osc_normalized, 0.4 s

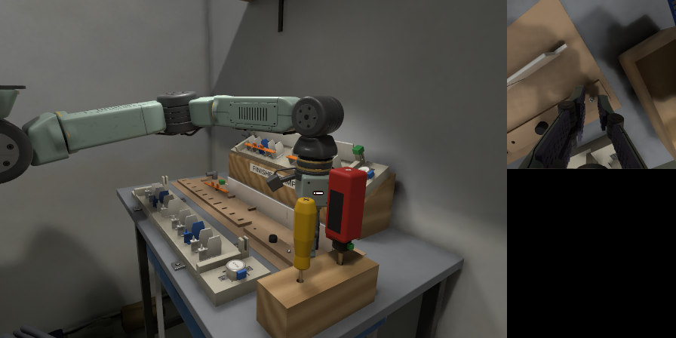R 682 -340 49, 0 1 -100, -59 -81 0, 17. Base. Camera 276 -690 339, 59 76 -26, 79 -61 1

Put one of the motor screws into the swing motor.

[-0.001, 0.003, -0.029, -0.007, 0.002, -0.006, 0.72, 0.000, 0.000, 0.000]
